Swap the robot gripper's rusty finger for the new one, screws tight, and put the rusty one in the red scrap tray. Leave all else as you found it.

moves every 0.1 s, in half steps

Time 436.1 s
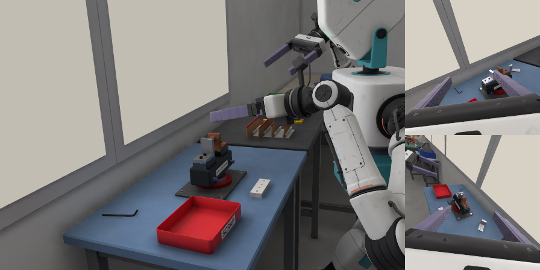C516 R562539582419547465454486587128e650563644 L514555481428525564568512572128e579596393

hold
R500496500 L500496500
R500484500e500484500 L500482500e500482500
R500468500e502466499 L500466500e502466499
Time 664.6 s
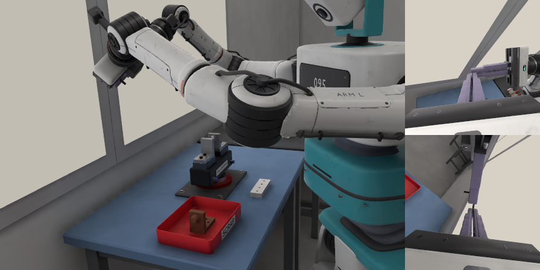C516 R440532488439559447428431506005e524536568 L444529483467541585561441553014e517530378

hold
hold
hold
R503498503 L501498496
R506494506503500501500 L505494488
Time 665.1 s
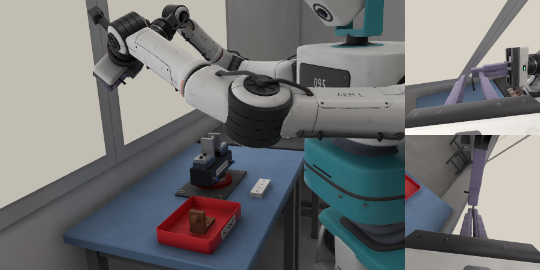C516 R440531489439559447428431506005e524536568 L444529483467541585561441553040e517530377

R501500508510492505500 L511488475
R487516511520482510500 L517482463
R466546507535470516500 L520482445496500501500
R445576499548458520500 L527484426490500503500
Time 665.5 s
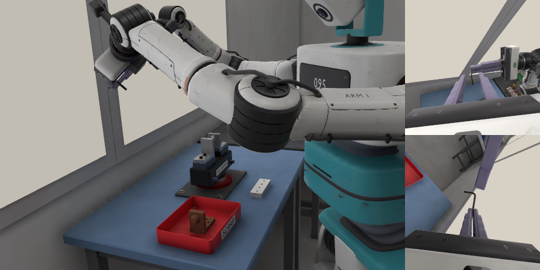C516 R437536491441562448434426486005e523537567 L447526475466542584561442554040e518529369

R436596491555452520500 L533490407485500507500
R439606486557450515500 L538502391475500508500
R450614487557452507500 L540512384470502510500
R463620489554454499500 L539520387466502511500
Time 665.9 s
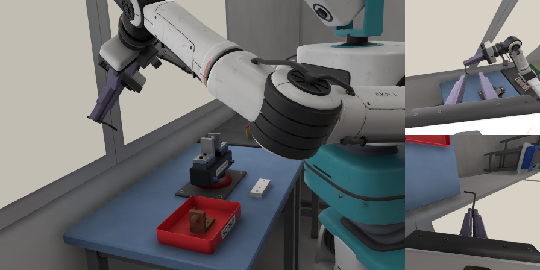C516 R424558488452577457456437436005e512540556 L455525452462552576564455562040e525525352

R478624490549458490500 L532522404469502508500
R491626492545462483500 L524516431477502505500
R503626497541468478500 L515510462484502503500
R517626501540474474500 L505506484
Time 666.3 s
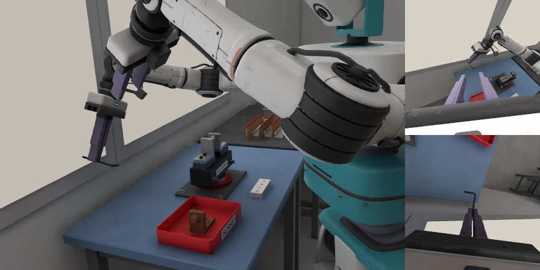C516 R422582487470591472473464411005e502542541 L460529437460562567566470568040e531523342

R528624503537480471500
R535618505531484471500
R533606506524490476500
R525588505518494484500
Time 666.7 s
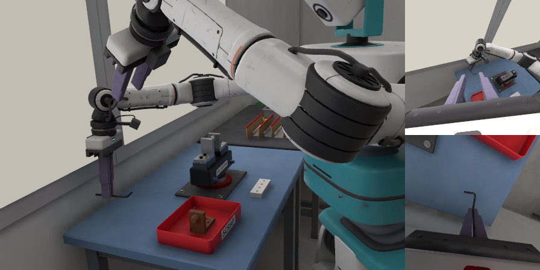C516 R428609487494600494482493402005e497547528 L460529435460563566567471568040e531523342

R516570503510496491500
R505550503
R500532500500500500500
R500516500
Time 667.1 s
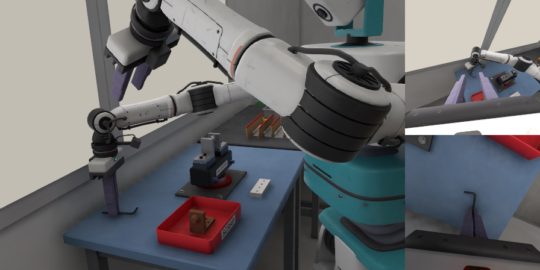C516 R430623488500600500484500401005e497552523 L460529436460563566567471568040e531523342

R500508500
hold
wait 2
R500500500500500500535
hold
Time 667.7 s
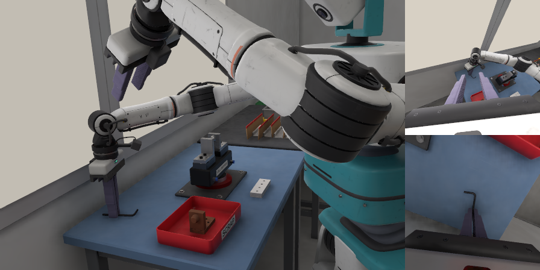C516 R430624488500600500484500401005e497552524 L460529436460563566567471568040e531523343

hold
hold
hold
hold
R500496500
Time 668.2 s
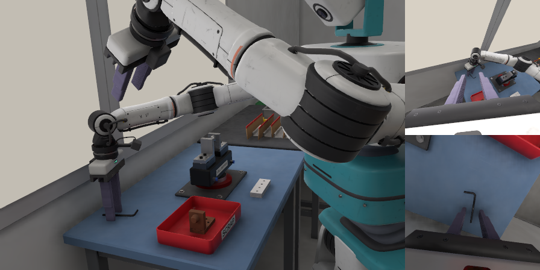C516 R430624488500600500484500401040e497552524 L460529436460563566567471568040e531523343

R500488500
R498474501
R497462499499500503500
R489460497491502511500
